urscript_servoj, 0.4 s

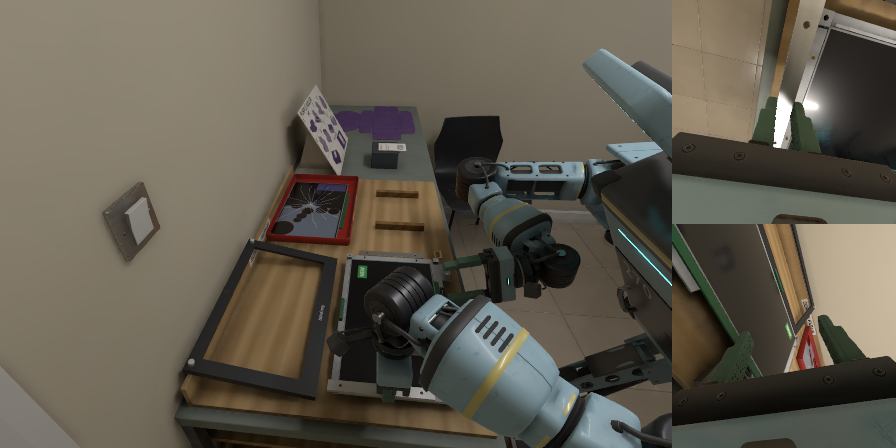R joints 117 17 -101 132 6 -111 19, 495 -26 119, 96 4 -26, 26 -10 96, 78. L joints 127 28 -88 69 92 -96 40, 634 211 98, 0 1 -100, 0 -100 -1, 18. Torso joints 337. Base. Camera 679 534 656, 9 -81 -57, -99 -10 -2
servoj([2.0339, 0.2961, -1.7684, 2.2987, 0.1131, -1.9360, 0.3371]) # right
rq_move(75) # right
servoj([2.2087, 0.4959, -1.5347, 1.1961, 1.6050, -1.6746, 0.7002]) # left
rq_move(214) # left
set_torso([0.337])
set_base([0.000, 0.000, 0.0000])

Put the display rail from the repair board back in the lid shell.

servoj([1.9777, 0.4346, -1.5424, 2.2811, 0.3653, -1.8992, 0.3662]) # right
rq_move(96) # right
servoj([2.1968, 0.4876, -1.5266, 1.2633, 1.6032, -1.6710, 0.7756]) # left
rq_move(234) # left
